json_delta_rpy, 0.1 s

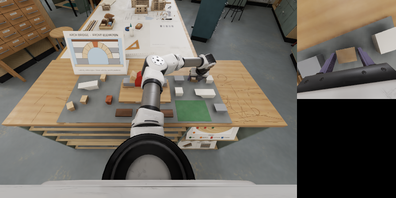R 844 -340 30, 33 -4 -94, -13 -99 0, 68. Base. Head 0 55. Camera 242 0 633, 57 0 -82, 0 -100 0

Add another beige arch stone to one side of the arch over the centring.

{"arm": {"grip": 0.36}}
